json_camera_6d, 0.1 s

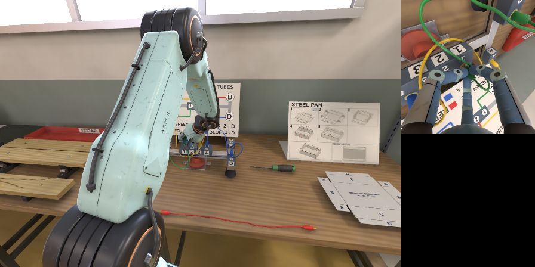R -70 37 882, -41 40 82, -52 -84 15, 7, tips 0 -9 143, 12 4 145, -13 5 145. Base. Camera 578, -3 -88 -47
{"arm": {"position": [-0.070, 0.037, 0.882], "rotation": [-0.746, 0.367, -0.556, -0.521, -0.841, 0.145], "gripper": 0.007, "thumb": [0.000, -0.009, 0.143], "index": [0.012, 0.004, 0.145], "middle": [-0.013, 0.005, 0.145]}, "base": [0.000, 0.000, 0.000]}

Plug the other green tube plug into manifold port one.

{"arm": {"position": [-0.067, 0.039, 0.885], "rotation": [-0.749, 0.308, -0.587, -0.468, -0.873, 0.139], "gripper": 0.000, "thumb": [0.000, -0.008, 0.143], "index": [0.002, 0.001, 0.140], "middle": [-0.003, 0.001, 0.141]}, "base": [0.000, 0.000, 0.000]}
